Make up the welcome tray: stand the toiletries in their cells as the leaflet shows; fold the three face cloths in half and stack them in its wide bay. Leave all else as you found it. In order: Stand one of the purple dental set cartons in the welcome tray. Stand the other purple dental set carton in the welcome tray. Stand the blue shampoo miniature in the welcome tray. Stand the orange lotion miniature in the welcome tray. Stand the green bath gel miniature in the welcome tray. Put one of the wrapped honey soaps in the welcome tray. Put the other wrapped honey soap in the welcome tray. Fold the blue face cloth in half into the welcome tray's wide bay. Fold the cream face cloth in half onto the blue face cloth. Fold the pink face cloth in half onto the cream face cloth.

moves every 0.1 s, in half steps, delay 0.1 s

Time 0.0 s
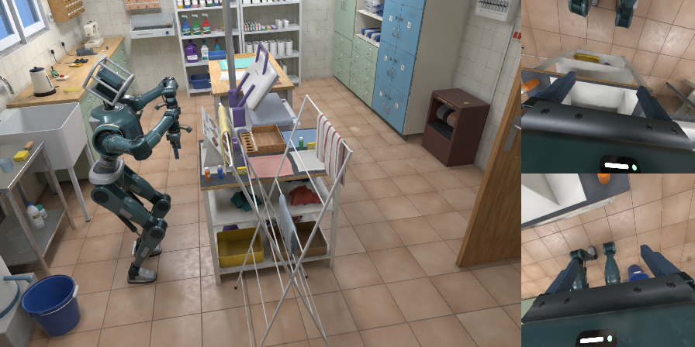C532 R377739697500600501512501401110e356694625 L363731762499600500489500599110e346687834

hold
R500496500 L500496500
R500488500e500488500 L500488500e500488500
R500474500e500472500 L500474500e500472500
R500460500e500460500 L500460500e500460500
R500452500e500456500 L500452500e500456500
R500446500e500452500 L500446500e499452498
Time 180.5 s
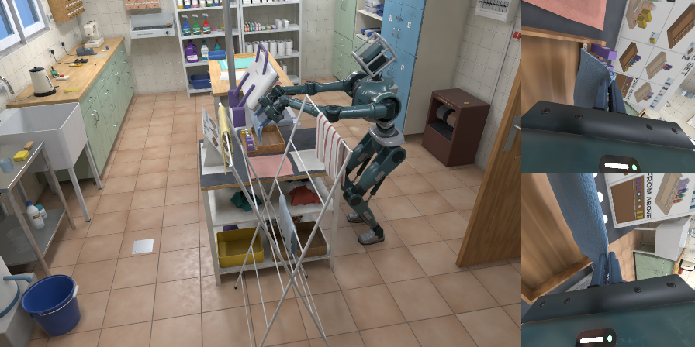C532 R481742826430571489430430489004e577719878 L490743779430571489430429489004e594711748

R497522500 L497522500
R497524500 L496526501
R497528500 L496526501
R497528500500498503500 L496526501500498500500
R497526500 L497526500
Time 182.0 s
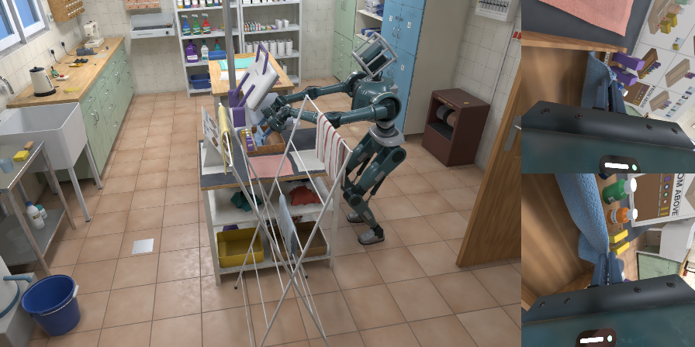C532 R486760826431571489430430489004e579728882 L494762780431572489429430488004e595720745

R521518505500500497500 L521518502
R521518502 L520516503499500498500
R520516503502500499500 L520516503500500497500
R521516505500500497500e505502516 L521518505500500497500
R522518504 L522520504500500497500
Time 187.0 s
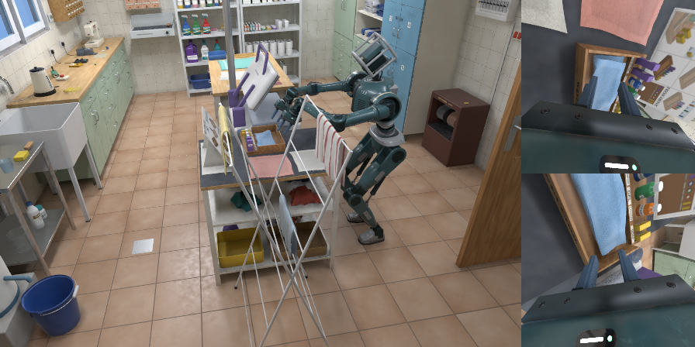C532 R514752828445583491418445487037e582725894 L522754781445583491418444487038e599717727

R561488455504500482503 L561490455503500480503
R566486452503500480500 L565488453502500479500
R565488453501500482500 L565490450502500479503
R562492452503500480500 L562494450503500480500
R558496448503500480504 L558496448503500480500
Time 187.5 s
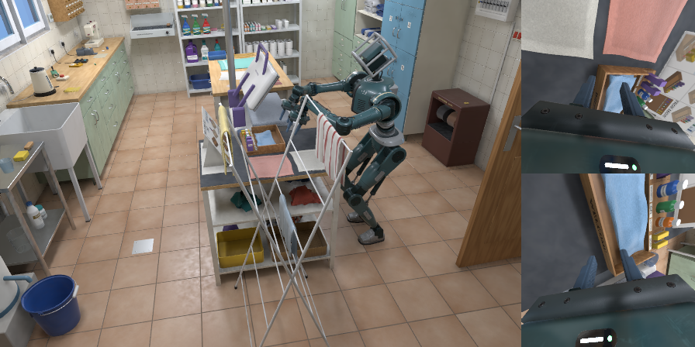C532 R529749817459591493410458486043e579723886 L538751770459591493410459485045e605716714

R555500443503500483500 L554502441501500482500
R550506439502500486500 L550506439501500484504
R547510436502500486500 L547510436502500486500
R545514433501498484504 L545512433504498485500
R542514435502498486500 L542514432504498485500
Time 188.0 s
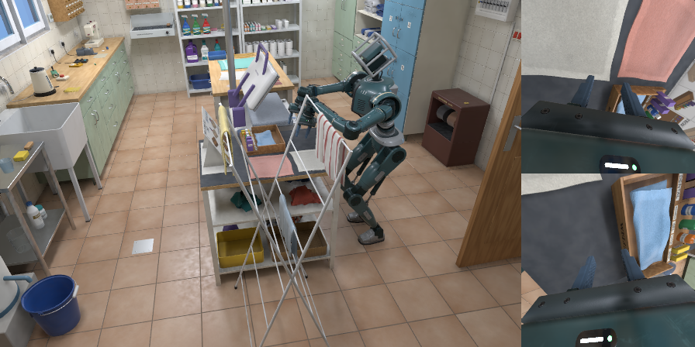C532 R543750802473596495405472484047e577723872 L551752754473596495405472485049e614717702

R541514433502500486500 L542514435502500486503
R544512431502500486500 L543514434502500486500
R542514432502500486504 L543514434501500484500
R542516435502498486500 L542516435501498484500e547494466
R540520439502498486500 L540520439502498486503
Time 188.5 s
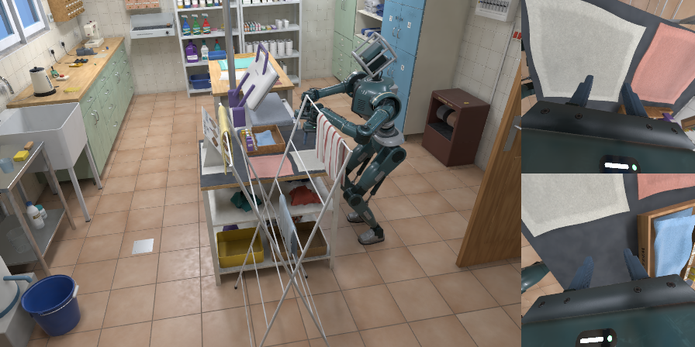C532 R554753784485599497402485483055e577723855 L563755737486599498402486483052e627718691

R536530444501500487500 L536530444502500489500
R532542449502500489500 L532540449502500489500
R523548461502500489500 L523546461502500489500
R519546471501500492500 L518546470500500490500
R513536481501500494500 L512538479500500493500
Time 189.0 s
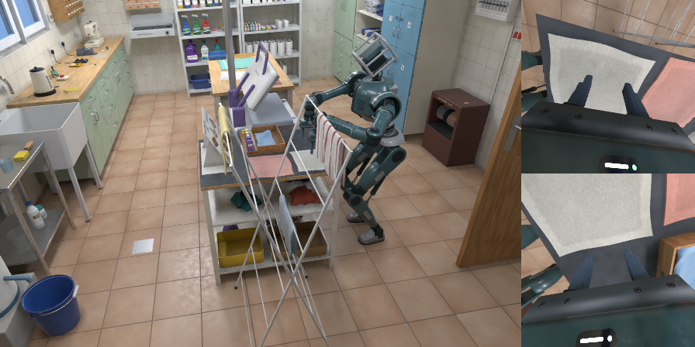C532 R563762770497600500402497483055e581726841 L572764723497600500402497483055e637719685

R509526486500500497500 L508528487
R504514492 L505514494
hold
hold
hold
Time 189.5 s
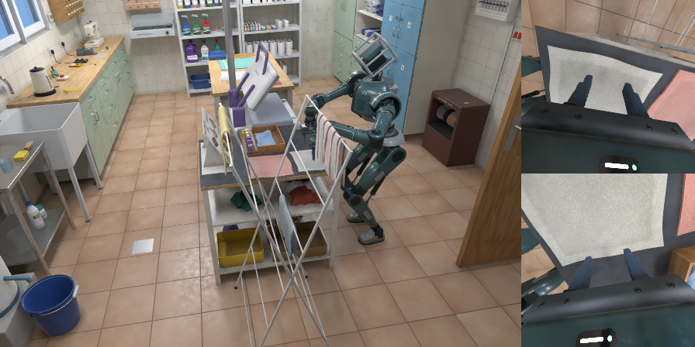C532 R565768767500600500402500483055e583728838 L574770720500600499402500483055e640721684

R500504500 L499504498502500499500
R500510500 L499510498
R500518500 L500516500
R500522500 L500520500
R500526500 L499526498
R502530499 L498532497
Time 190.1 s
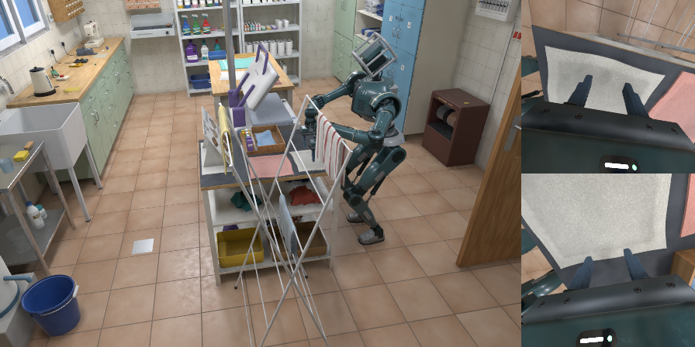C532 R565771767500600500401500483055e583730839 L574773720500600500402500483055e640722684

R502530499 L498530497
R502526499 L499524498
R500518500 L500518500
R500514500 L500512500
hold
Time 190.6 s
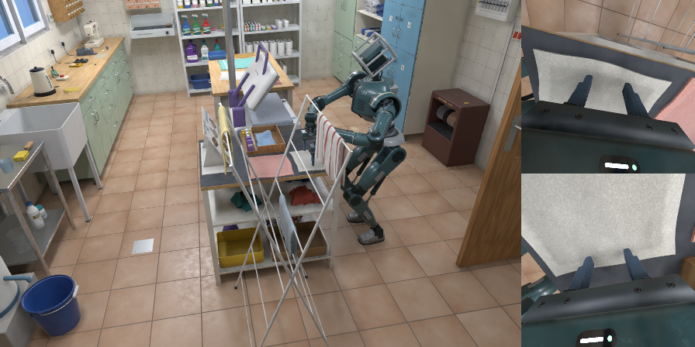C532 R565778767500600500401500483055e584733839 L573780719500600500402500483055e640724684

L500502500
hold
hold
R500502500 L500502500
R500504500 L500504500
R500506500 L500506500
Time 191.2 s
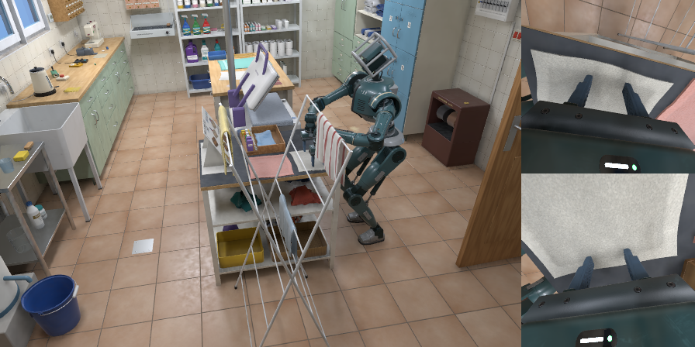C532 R565779767500600500401500483055e584733839 L573781719500600500402500483055e640725684

R500508500 L500506500
R500508500 L500506500
R500506500 L500508500
R500506500 L500508500
R500508500 L500508500
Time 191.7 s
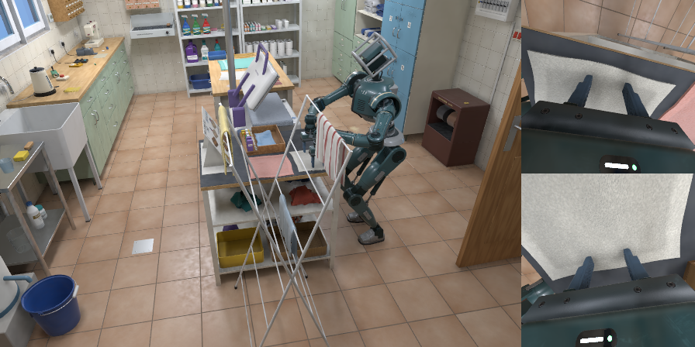C532 R565781767500600500401500483055e585734839 L573782719500600500402500483055e640725684

R500508500 L500506500
R500508500 L500506500
L500506500
L500508500
R500506500499500498500 L500508500
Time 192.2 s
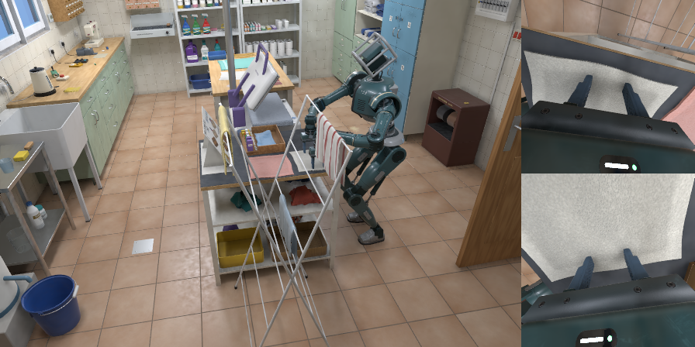C532 R565782767500600500401500483055e585734839 L573784719500600500402500483055e640726684

hold
hold
R500508500
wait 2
R500508500500500500494 L500506500500500500493
R500506500
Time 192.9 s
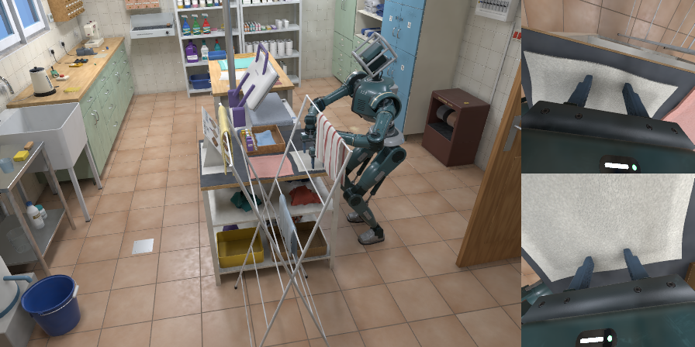C532 R565782767500600499402500483054e585735839 L573784719500600500402500483054e640726684

hold
hold
R500508500500500500494 L499506498502500499494
hold
hold
R498506501
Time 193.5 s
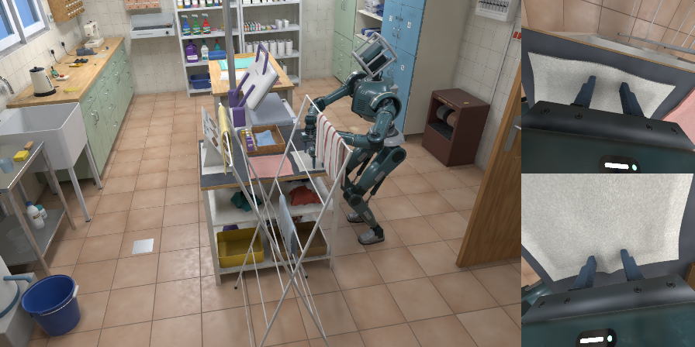C532 R565782767500600499402500482044e585735839 L573784719500600501401500483044e640726684

R498506501502500499494 L500508500500500500495
hold
R500508500 L502506499
hold
R500506500500500500495 L500506500500500500494
hold
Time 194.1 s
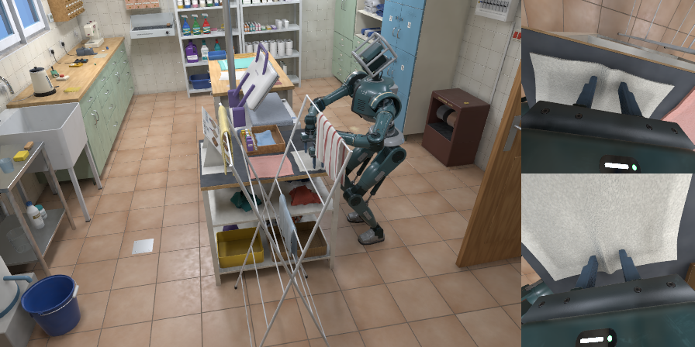C532 R565782767500600499402500482039e585735839 L573784719500600501401500483039e640726684

R498508501 L500508500
hold
R498508501500500500494 L500506500500500500494
hold
hold
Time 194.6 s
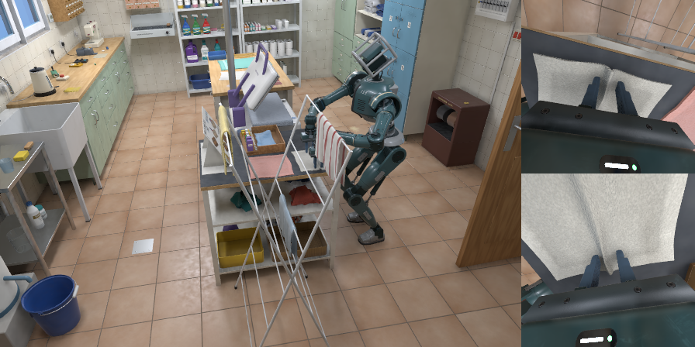C532 R565782767500600499402500482030e585735839 L573784719500600500401500483029e640726684

L499508498
R498506501500502500493 L499508498500500500494
hold
R498508501 L502506499
hold
R498508501503500500495 L500508500499500498495
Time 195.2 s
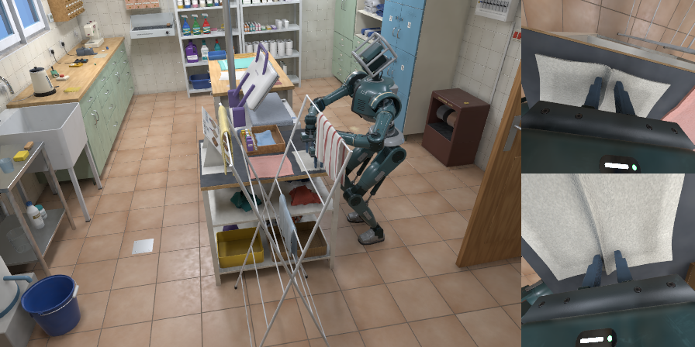C532 R565782767500600499402500483024e585735839 L573784719500600500401500483024e640726684

hold
L499506498
hold
R498506501500500500494 L499508498502500499494
hold
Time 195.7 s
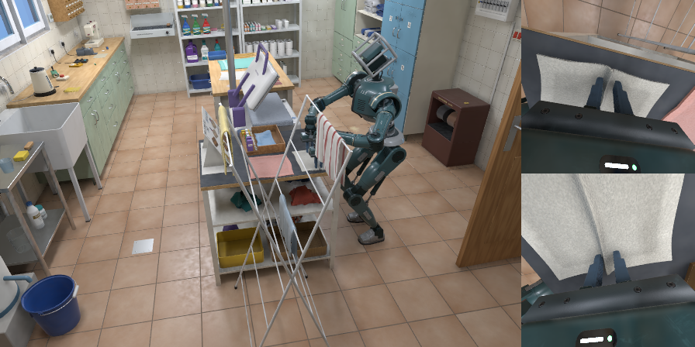C532 R565782767500600500402500482016e585734839 L573784719500600500401500483016e640726685

R498508501
L502506499
R498508501500500500495 L502506499500498500495
hold
L499508498
hold
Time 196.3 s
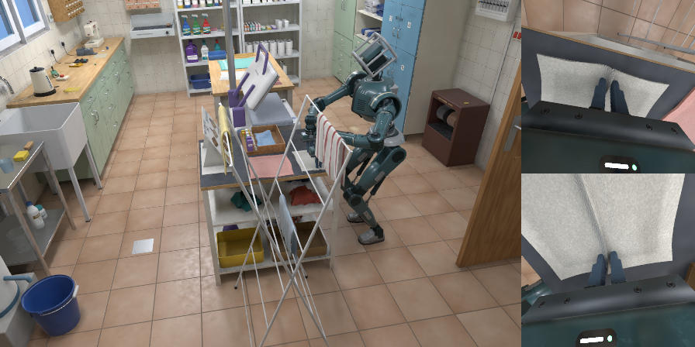C532 R566782767500600499402500482010e585735839 L574784719500600501402500482010e640726684

R497506500502500499496 L499506498500500500497
R497508500 L499508498500500500497
L499508498
hold
L499506498
R496508501498502501490
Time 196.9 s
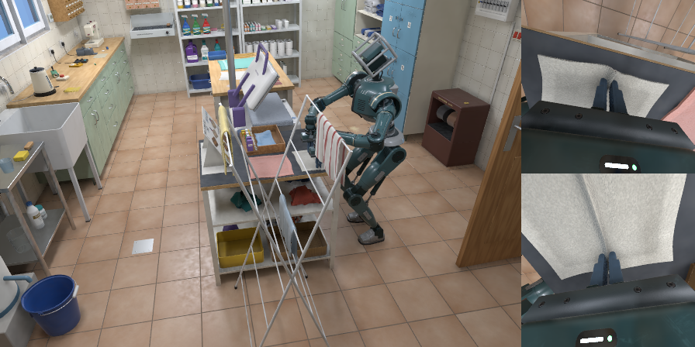C532 R566782767501600500402501482006e585734839 L574784719500600501402500482006e640726684

L499508498
R496506501
hold
R496508501
L499506498
hold
hold
L499508498
hold
hold
hold
hold
hold
L499506498
hold
L499508498
hold
hold
hold
hold
hold
hold
L499506498
hold
L499508498
hold
hold
hold
hold
hold
hold
L499506498
hold
L499508498
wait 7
L499506498
hold
L499508498
hold
R496506501
hold
R496508501
hold
hold
L499506498
hold
L499508498
hold
hold
R496498501501500502500 L499498498
R496488501 L499488498498500501500
R496474501501500504500 L499472498498500504500
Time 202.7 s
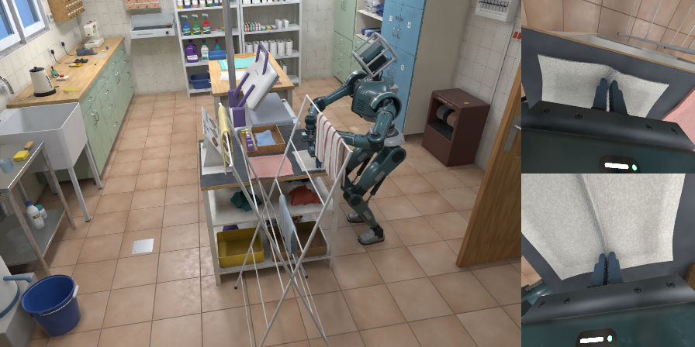C532 R566781767500600499402500482004e585735839 L574783719500600501402500482006e640726684

R497458500499502506500 L500458500499502506500
R498446501500502507500 L501446502499502506500
R497440502500502507500 L500440503498500507500
R494436505500500507500 L496436505498500507500
R491438509500500507500 L494438509499500508500
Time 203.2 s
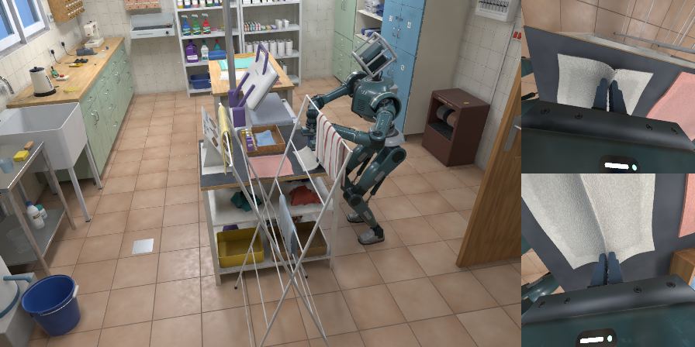C532 R565770767495600499402495483004e583729840 L573772720495600499402495483006e641722683

R488442514498500511500 L491440514498502511500
R486442518498502514500 L486442518498500514500
R480444524497502517500 L482444523496500515500
R477446526497500517500 L480446527497500517500
R477446529499500518500 L478448531497500517500
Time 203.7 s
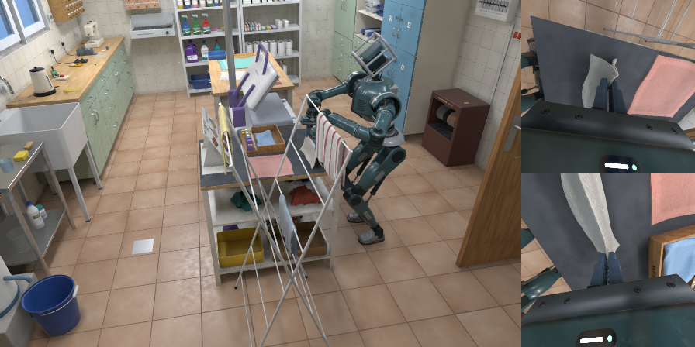C532 R562755771484599498403484484004e580722844 L570756723485599497403484484006e639718683

R476446532499500518500 L475446530496500518500
R475446533497500520500 L476448532496500518500
R475452533496500518500 L476450532497500517500
R473458534497500517500 L473458534497500517500e472482516
R469466540499500516500 L469466540499502516500
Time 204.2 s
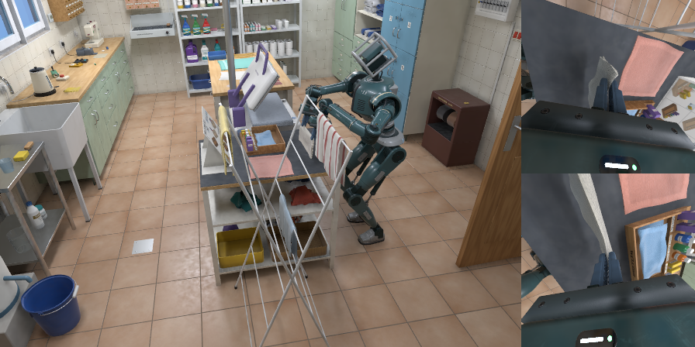C532 R555741779469595495406468484004e577715852 L564743732469595494406469484006e633715686

R467476544498500511500 L467476544499500513500
R465486548499500508500 L466484545499500508500
R462492550499502508500e497508547 L462490550498500507500
R460496551499502508500 L460496551498500507500
R462498553500500507500 L460498551499500508500e460494534
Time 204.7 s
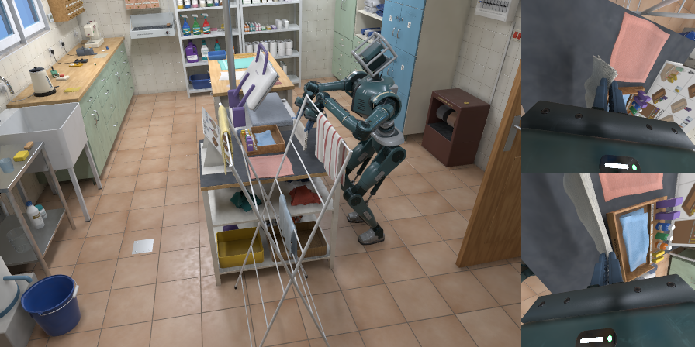C532 R547735791459591494410459485004e575713863 L555736743460591493410459485006e623713693

R460498554500500507500 L460496551499500508500
R460500554500500507500 L462498553500500507500
R460500554499500508500 L462500553499500506500
R460498554499500508500 L459498552499500508500
R460498554499500508500 L460498554499502508500
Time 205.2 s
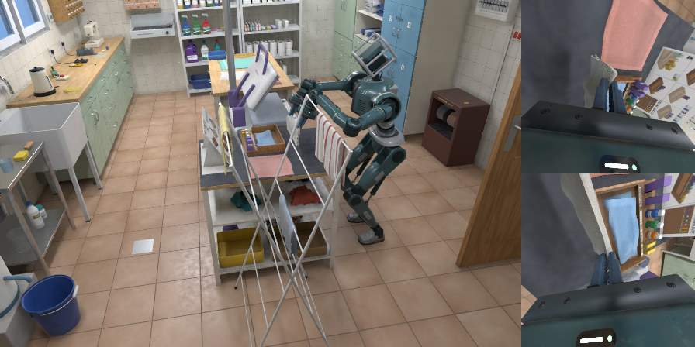C532 R537735804454588493413453486004e576715876 L545736757455589492412454486006e612712703

R459498549499500508500 L459498549499502508500
R458498548499502508500 L460498547499500508500
R455500543499502508500 L455500543499500508500
R451502541500500507500 L451500541499500508500
R446502534499500508500 L446502534499500508500
